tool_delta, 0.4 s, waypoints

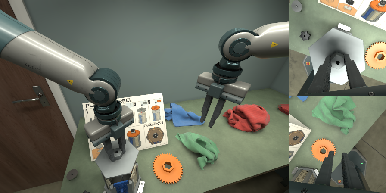R 227 317 328, 0 100 0, 69 0 -73, 20. L -95 394 250, 0 100 0, 72 0 69, 32. Base. Camera 624, 0 54 84, 100 0 0

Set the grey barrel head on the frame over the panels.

R500500500 L500500508500500501490 B500500500
